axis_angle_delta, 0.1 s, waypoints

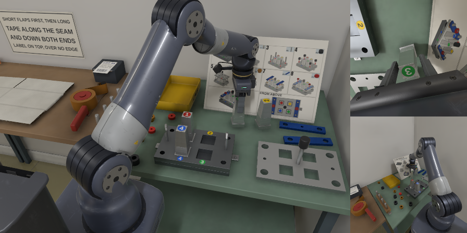R 557 -269 90, 0 0 -100, 97 23 0, 52. Base. Camera -297 -297 681, 76 24 -61, 27 -96 -5

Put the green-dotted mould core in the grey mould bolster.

position: 0.0 0.0 0.0; rotation: -0.89 0.20 0.40 0.8; gripper: 0.0
base: 0.0 0.0 0.0
